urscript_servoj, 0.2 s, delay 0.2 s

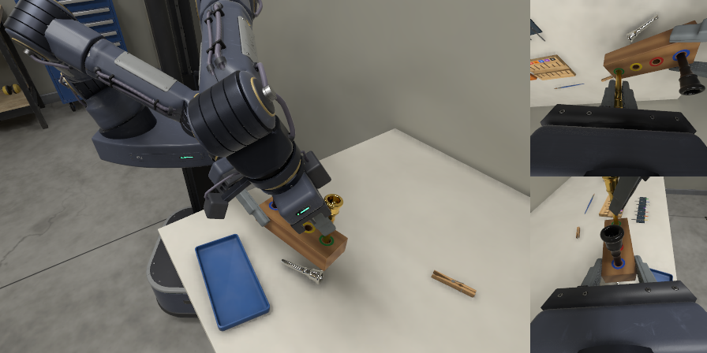R joints -33 68 27 79 58 -27 91, 516 324 152, 60 62 -51, 74 -68 4, 56. L joints -7 51 -25 48 -31 87 102, 591 395 199, -17 48 -86, -95 -30 2, 12. Torso joints 485. Camera 923 344 544, -78 -7 -62, -5 100 -5
servoj([-0.5786, 1.1838, 0.4630, 1.3761, 1.0171, -0.4796, 1.5848]) # right
rq_move(126) # right
servoj([-0.1246, 0.8928, -0.4294, 0.8430, -0.5349, 1.5181, 1.7861]) # left
rq_move(227) # left
set_torso([0.485])

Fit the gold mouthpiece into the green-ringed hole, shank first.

servoj([-0.5767, 1.1840, 0.4655, 1.3777, 1.0071, -0.4816, 1.5920]) # right
rq_move(151) # right
servoj([-0.1241, 0.8977, -0.4299, 0.8632, -0.5342, 1.4965, 1.7992]) # left
rq_move(255) # left
